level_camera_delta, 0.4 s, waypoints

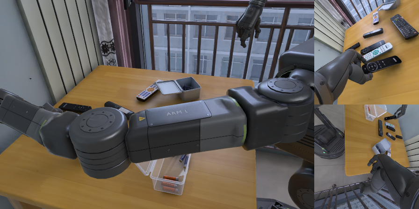R 368 384 971, 21 97 16, -77 26 -59, 41, tips 15 8 117, 15 85 118, 6 43 74, -10 40 66, -21 39 59. L -318 499 550, 10 99 -2, -18 0 -98, 18, tips 16 -24 124, 15 -70 125, 7 -45 63, -10 -43 56, -22 -42 51. Base. Camera 573, -3 58 82, 100 5 0

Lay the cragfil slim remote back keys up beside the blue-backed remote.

R500500500500500500500t500500500m500500500r500500500l500500500 L488547502502500510485t500483496i502517496m500500500r500500500l500500500 B500500500
